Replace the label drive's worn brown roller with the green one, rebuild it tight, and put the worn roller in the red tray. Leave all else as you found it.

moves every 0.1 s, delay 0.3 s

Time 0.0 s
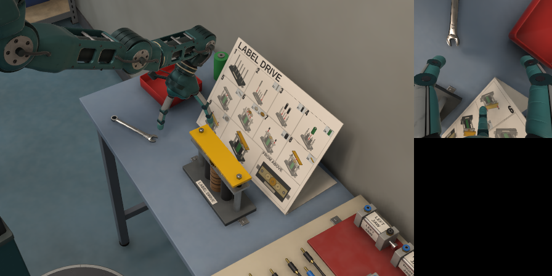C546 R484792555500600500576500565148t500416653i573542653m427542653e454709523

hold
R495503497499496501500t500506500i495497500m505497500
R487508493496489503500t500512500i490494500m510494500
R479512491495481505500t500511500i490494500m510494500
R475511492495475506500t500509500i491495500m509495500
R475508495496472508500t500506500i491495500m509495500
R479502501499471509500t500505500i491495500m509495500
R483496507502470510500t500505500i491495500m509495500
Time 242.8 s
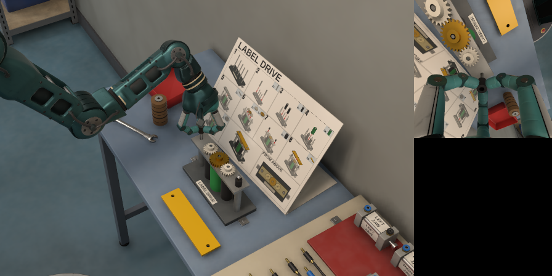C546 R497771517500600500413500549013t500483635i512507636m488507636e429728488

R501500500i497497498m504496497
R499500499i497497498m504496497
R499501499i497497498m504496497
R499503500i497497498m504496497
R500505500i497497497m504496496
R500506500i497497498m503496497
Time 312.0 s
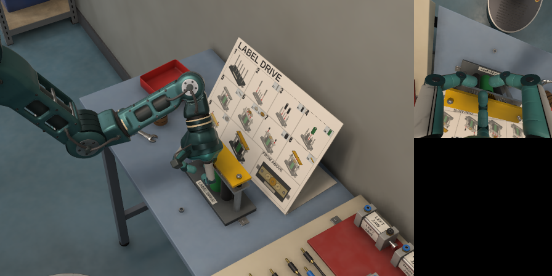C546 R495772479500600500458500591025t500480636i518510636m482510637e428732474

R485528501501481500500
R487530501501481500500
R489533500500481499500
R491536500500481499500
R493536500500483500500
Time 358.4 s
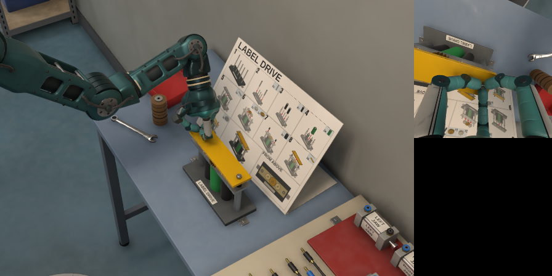C546 R497773517500600499467501594008t500488635i510506636m489507636e438720495

R500489500t500497500i502501500m498501500
R500491501t500497500i503502500
hold
Rt500499501m499501500
R500500500t500499501
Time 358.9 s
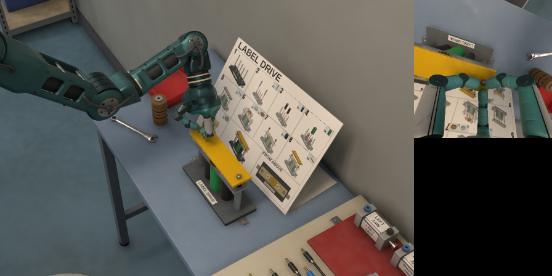C546 R497770516500600500467500594015t500484635i513508636m486508636e438720495

hold
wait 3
R500500501
R501500501
R501500501
hold
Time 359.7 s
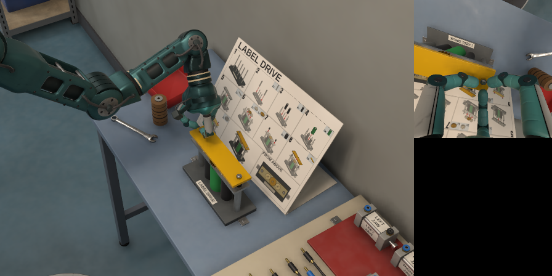C546 R497769517500600500467500594018t500482636i515509636m485509636e438719495

hold
R500500500500483500500t500499500i501501500m499501500
R500500500500467500500
R499500500500459500500
R499500500501458500500
R500504500501458499500
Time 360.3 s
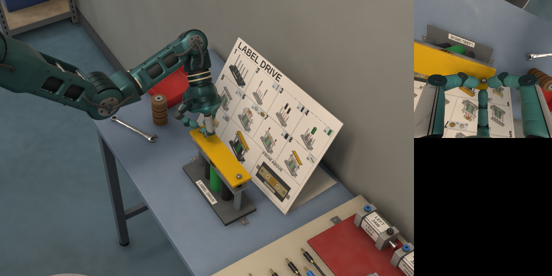C546 R498770517500600500452500588019t500482636i515509636m484509636e436722493

R500507499500461499500
R500509499500476499500
R500509500500491500500
R500506500
R500502500
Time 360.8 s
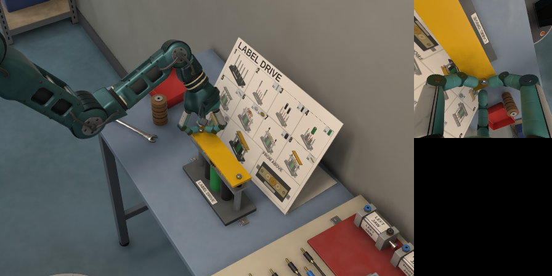C546 R497771517500600500406500535021t500482636i516509636m484509636e428729486

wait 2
Ri501500501
Rt500499501
hold
Rm500500501
Rt500502501i498499501m502499501
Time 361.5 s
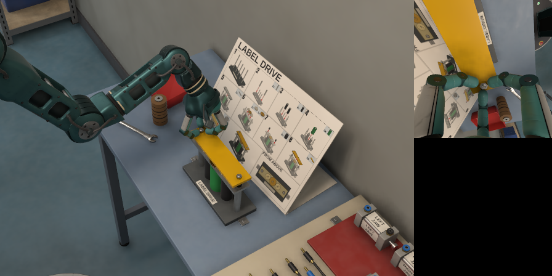C546 R498773517500600500405500532020t500482636i516509636m484509637e428729486

Rt500505500i496498500m504498500
Rm504497500
Rt500505500i495497500m505497500
Rt500504500i498499500m504498500
Rt500504500i501500500m500500501
Rt500503497i494496495m506497495
Rt500507493i487493490m512493490
R500502500500503500500t500511490i482490485m517490485
R500501500500517500500t500509493i484491488m515491488
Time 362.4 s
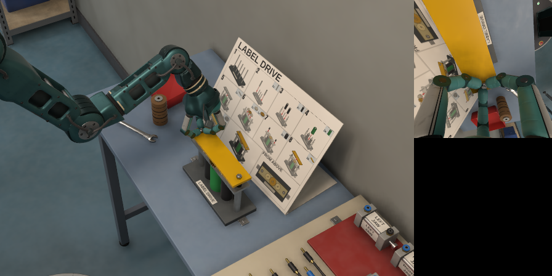C546 R498773517500600500405500532010t500488637i513507637m488507637e428729486

R500501500500532500500t500511492i483490486m517491486
R500501500500541500500
R500501500500543500500
R500501501500542500500
R500501501499539500500
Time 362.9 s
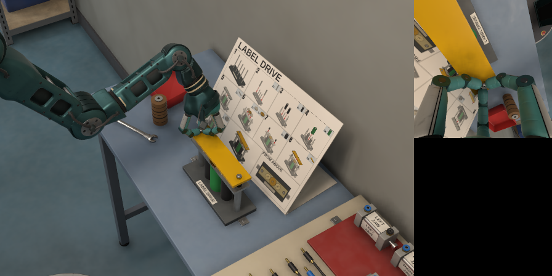C546 R497773517500600500419500558010t500488636i512507636m489507636e431726490

R500501500499526501500
hold
hold
hold
Rt500506496i491495494m509495494
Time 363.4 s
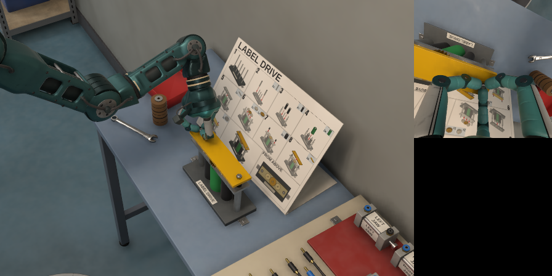C546 R497773517500600500466500594008t500488636i511506636m489506636e438720495

R500500500t500499500i499500500m501500500
R500499500i501500500m499500500
R501498500t500498500i502501500m498501500
R501493500t500498500i502501500m498501500
R500489500t500497500i503502500m498501500
R500491500t500497500m497502500
Rt500497500
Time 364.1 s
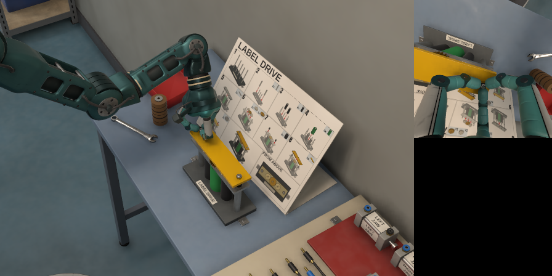C546 R497772517500600500467500594011t500486636i512507636m488507636e438719495

hold
hold
hold
R500500501500480500500t500499500i501501500m499501500
R500500501500460500500
R499500500500451500500
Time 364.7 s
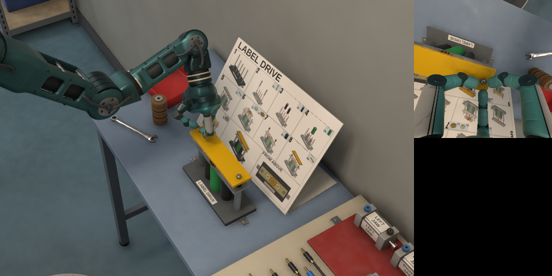C546 R497770517500600500467500594018t500482636i515509636m485509636e439719495

R499500499501450499500
R500504499501450499500t500500501
R500507499500453499500
R501509499500470500500
R500509500
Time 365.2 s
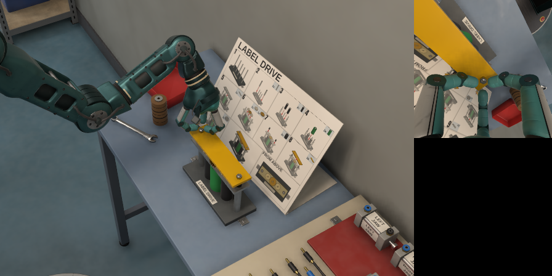C546 R497770517500600500412500548021t500481636i516509636m484509636e429728487

R500506500
hold
Rt500499500
R499501500500500500500
hold
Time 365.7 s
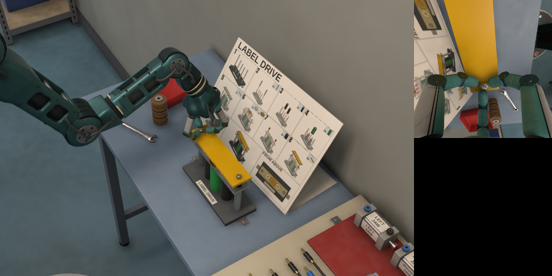C546 R498773517500600500401500514020t500482636i516509636m484509636e426730484

Ri500500501
R500501500
Rt500500501
Rt500502501i498499501m502499501
Rt500505500i496498500m504498500
hold
Rt500504500i496498500m504498500
Rt500504500i499499500m504498500
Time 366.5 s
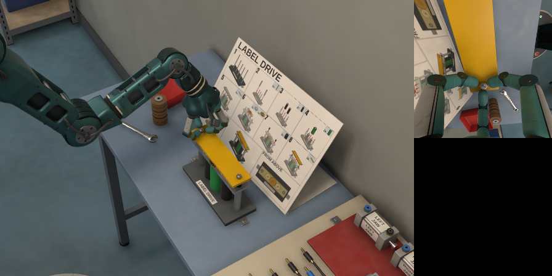C546 R497773517500600500401500514017t500483636i514508636m485509636e426730484

Ri501500501m504498501
Rt500499500i499500500m501500500
Rt500503497i492496495m506496495
Rt500509493i486492489m512493489
Rt500512491i483490486m516491486
R501501500500503500500
